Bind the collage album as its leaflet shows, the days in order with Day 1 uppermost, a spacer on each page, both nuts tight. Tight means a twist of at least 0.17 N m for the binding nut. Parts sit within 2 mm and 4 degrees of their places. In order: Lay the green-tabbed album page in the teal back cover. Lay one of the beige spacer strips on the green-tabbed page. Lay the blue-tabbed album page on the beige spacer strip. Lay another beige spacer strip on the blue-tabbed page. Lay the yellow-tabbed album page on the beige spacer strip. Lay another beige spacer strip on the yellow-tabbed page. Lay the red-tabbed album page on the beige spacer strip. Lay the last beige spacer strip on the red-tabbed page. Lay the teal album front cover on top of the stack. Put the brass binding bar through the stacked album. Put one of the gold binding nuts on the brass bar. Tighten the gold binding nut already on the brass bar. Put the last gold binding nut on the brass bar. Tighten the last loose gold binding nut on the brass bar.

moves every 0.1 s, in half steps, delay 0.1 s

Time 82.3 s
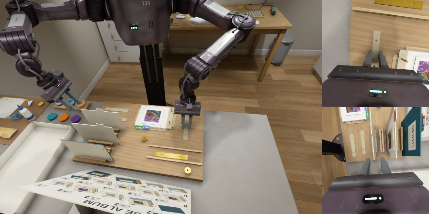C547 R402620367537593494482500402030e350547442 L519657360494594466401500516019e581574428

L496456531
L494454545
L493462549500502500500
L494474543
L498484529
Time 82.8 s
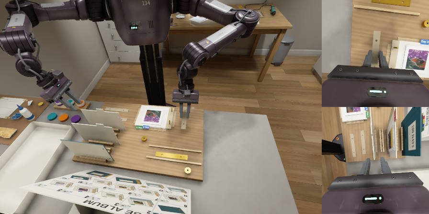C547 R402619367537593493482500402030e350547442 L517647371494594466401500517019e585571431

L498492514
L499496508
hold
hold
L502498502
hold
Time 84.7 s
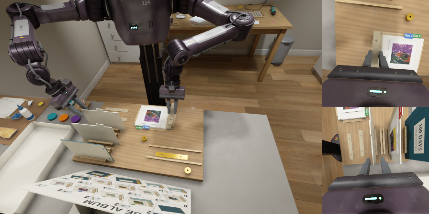C547 R406630367537593494483500401030e351549439 L502647375494594466402500518019e576570421

L498498502500502500500
R504498501 L500502502
L500506502
L503508504
L503508504
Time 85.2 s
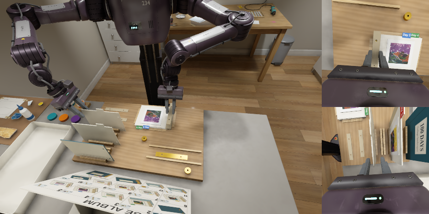C547 R406630367537593494483500401030e351549439 L501648375494594466402500519019e575570421

L502510502
L502512502
L502512502
L502510502
L502508502
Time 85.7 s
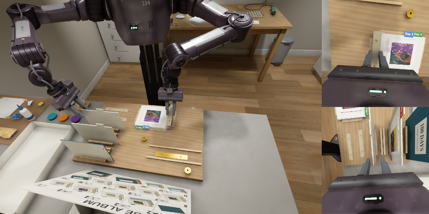C547 R406630367537593494483500401030e351549439 L502651375494594466402500519019e575572421

L500508502
L501510504
L501514504
L502514502
L502508500
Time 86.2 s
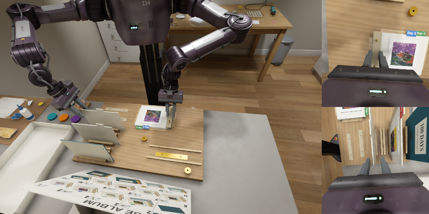C547 R406630367537593494483500401030e351549439 L502655376494594467402500519019e575573422

L502504502
hold
hold
hold
R500498502500500502470 L502500502502500500511
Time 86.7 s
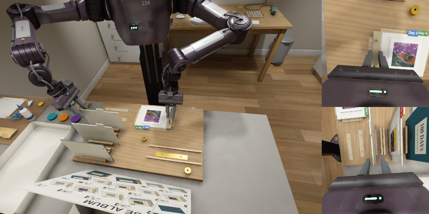C547 R406630367537593494483500401030e351549439 L502655375494594466402500519019e575573422

hold
R503498504 L500498502
hold
hold
hold
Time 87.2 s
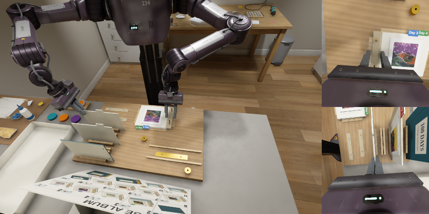C547 R406630367537593494483500401002e352549438 L501656375494594467402500519030e575573422

R502492502 L502490502
R502484502 L502474502
R502468502 L499458508501500506500
R502448502 L496442517502500518500
R507434505502502498500 L494440529507498533500
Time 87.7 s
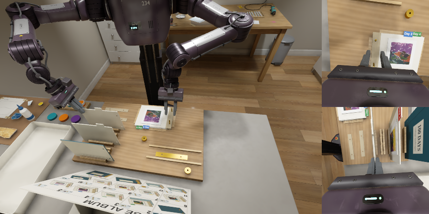C547 R406624366537593494483501401001e351547439 L501647377488594468402494519030e578570424

R518432512507504493500 L490448542509498551500
R538446523522510485500 L486452548510500561500
R561470534539518474500e520492469 L487450550511500563500
R576490540550522469500 L486450548513500565500
R582496541554524464500 L486448548513500565500
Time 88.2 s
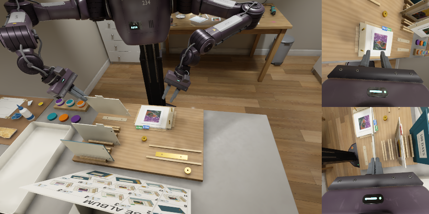C547 R418612373552584513473530409001e354545435 L497633389441577476419443514030e597568450

R585496543555526462500 L486446548511500565500
R583496545558526464500 L487444550511500565500
R583494543558526464500 L490444548511500563500
R582494541555526462500 L494448545510500559500
R580494537553526462500 L496454541507500553500
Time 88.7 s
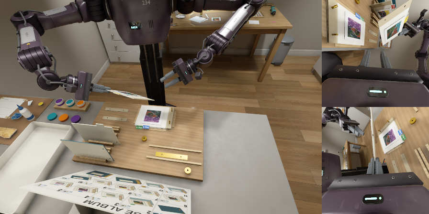C547 R442611384582548533474580446001e354559433 L494618401408535482464407506030e603563470

R573492534552526465500 L497460535507500548500
R567492529548524469500 L498466529507500539500
R556494525541520472500 L499474524506500531500
R545494520533516477500 L499482518505500522500
R536494515526514482500 L499488510502500514500
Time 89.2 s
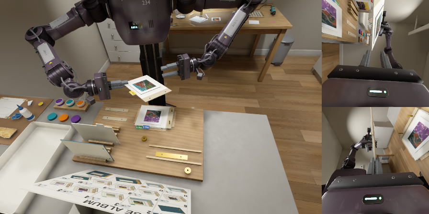C547 R459610392596510528493599489001e353576441 L494610408402504483496400500030e603563474

R526496511518512485500 L499492506501500508500
R515498508511508490500 L499498504501500504500
R507498505505504495500 L494500503
L490500501
R503498504 L480498499
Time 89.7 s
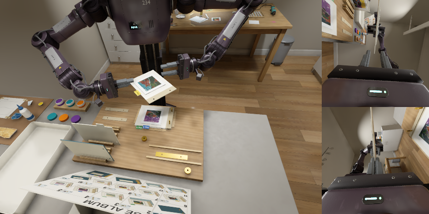C547 R463610393597501522499600500001e353581444 L493609409401500483500400500030e603564473

L467498496
L461498495
L459500496
L465500497
L475498497
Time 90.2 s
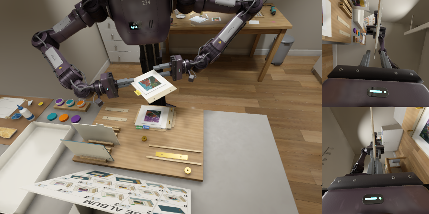C547 R463609393597501522499600499001e353581444 L483609407401500483500400500030e602570467

L488498500
hold
hold
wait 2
R498500500 L498498502
R496500501
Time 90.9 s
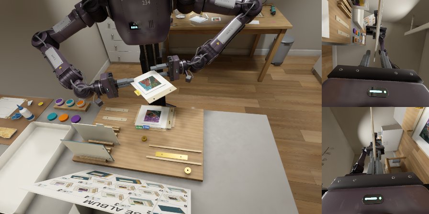C547 R463610393598501522499600499001e353581444 L482609407402500483500400500030e601571466

hold
hold
hold
L500500502500500500470
hold
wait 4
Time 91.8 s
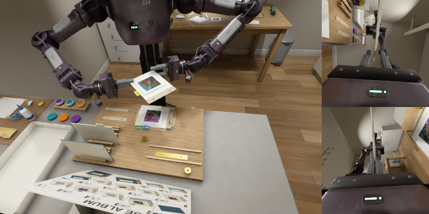C547 R463610393597501522499600499001e353581444 L481609407401500483500400500016e601571466

hold
hold
R500500502500500500500
hold
hold
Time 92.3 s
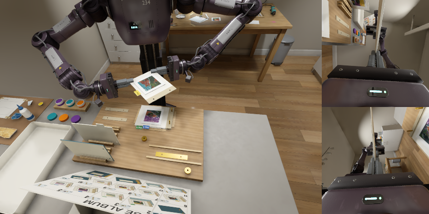C547 R463610393597500522500600500001e353581444 L481609407402500483500400500002e601571466

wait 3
L499496504
hold
L498498502
L498498502
hold
R500500502500500502532
hold
hold
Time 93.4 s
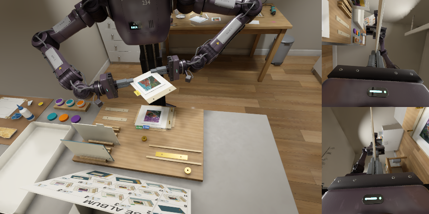C547 R463610393597500523500600500001e353581444 L481609407402501482500400499002e601571466

hold
R501498504498500500500
hold
hold
hold
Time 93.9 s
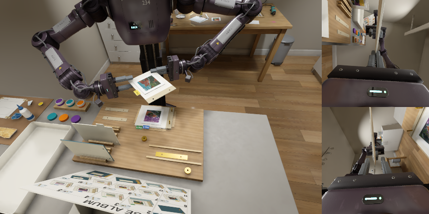C547 R463610393597500523500600500033e353581444 L481609407401500483500400500002e601571466

R494498501
R482498499
R465500495498500500500 L496502501500496500500e499500492
R446504491494498503500 L492508497500492502500
R443518496482492513500 L481520493501482504500
R454536506465482525500 L470534486503470504500
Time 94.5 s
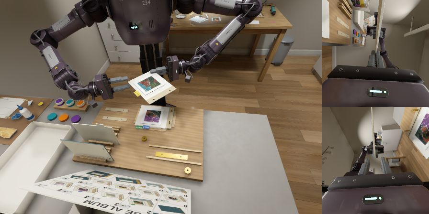C547 R454611391597503524497600496033e351576445 L480610406402499478501400499002e601573464

R463550511452476533500 L459548477503458506500
R467558513443472538500 L451560470503448508500
R468560515441470540500 L448566471505442509500
R466560515441470540500 L446568473507438509500
R463560513441470540500e503464490 L453568478507444507500e393630501
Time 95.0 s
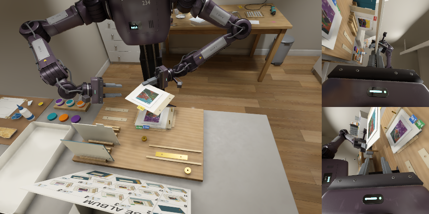C547 R444625394582547532474581447033e352564438 L467626398421495438509400497002e585602458

R463558511441470540500e499468496 L462568485505456505500
R465556507441472540500 L477556491503470504500
R466556505441472540500 L491540495
R468554502445474538500 L500524500
R470552502448476535500 L504512501
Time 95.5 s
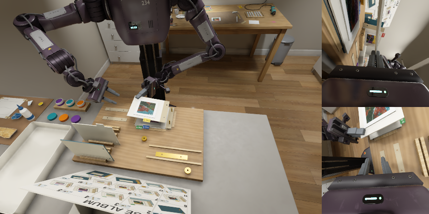C547 R433642395550586512474528408033e350559440 L460641395443494418513401497002e569618461

R478548501461482528500 L502504502
R488542502478490515500
R494532501491496507500
R498518500
R502506500
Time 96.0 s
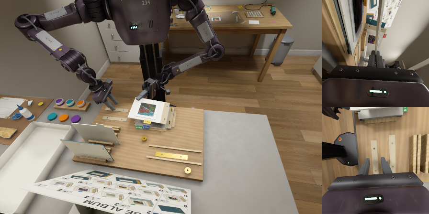C547 R429653395534594495483500401033e350561441 L460642395443495418513401497002e568618461

R502500502
R503498504
hold
hold
hold
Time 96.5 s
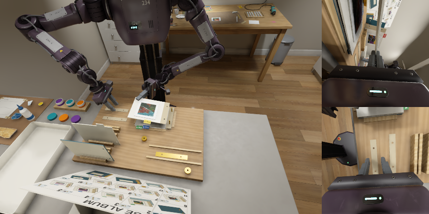C547 R429654395534594495483501402033e350561441 L460642395443495418513401497002e568618461

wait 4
R502498502 L504500501
hold
hold
hold
R503508506498500500500 L506498503
R503518510498502500500 L512498502
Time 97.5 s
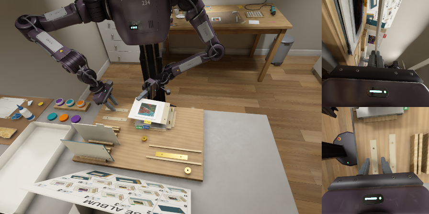C547 R429654395534594494483500402033e350561440 L461642395442495418513401497002e569618461

R501520508 L520500501
R501518504 L524500501
R502512502 L520500501
R502506502 L514500500
R500502502 L508502501
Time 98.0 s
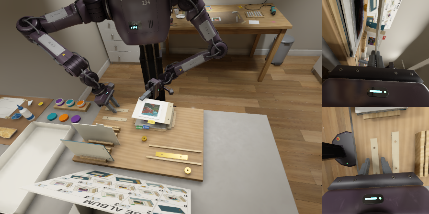C547 R429658396534594494482500402033e350563440 L465642394442495418513401497002e573616462

L502504502
L500506502
L500508502
L502510502
L502510502
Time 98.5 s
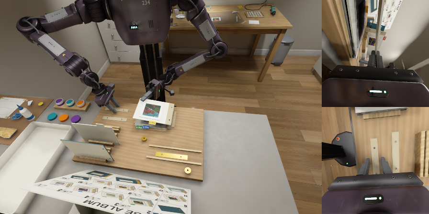C547 R429658396534594494482500402033e350563440 L466644395442494418513401497002e572616462

L500510502
L500510502
L500508502
L500508502
L500508502
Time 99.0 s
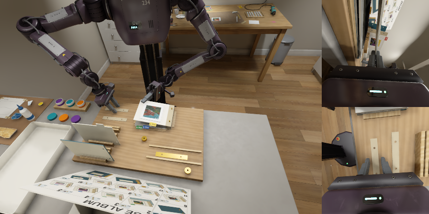C547 R429658396534594494482500402033e350563440 L466647395443495418514401497002e571617463

L502510502
hold
hold
hold
R500502502500500500467 L500498502498500500531
hold
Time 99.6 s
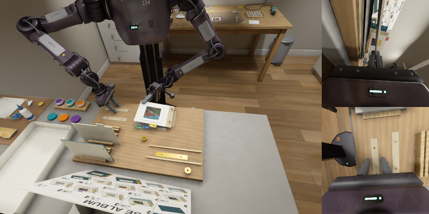C547 R429658396534594494482500402033e350563440 L466649395442494418513401497002e570617463

hold
hold
hold
hold
L498500502
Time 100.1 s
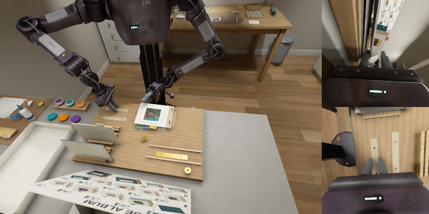C547 R429658396534594494482500402019e350563440 L466649395442494418514401498033e570618463

L495500505
R501494504 L487498510
R501478504 L476498517
R518456498500514500500 L473488524
R545440492500536500500 L478468527e492504497
